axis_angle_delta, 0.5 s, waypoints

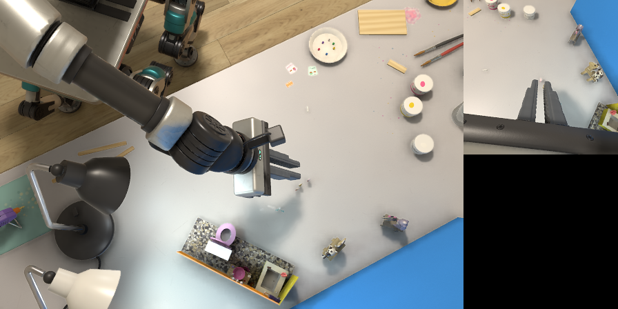R 329 684 108, -20 58 -79, 94 34 2, 12. Camera 509 616 907, -21 -7 -98, -32 95 0

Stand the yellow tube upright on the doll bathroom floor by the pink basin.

position: 0.1 3.9 -5.0; rotation: 0.34 -0.25 0.91 11.0
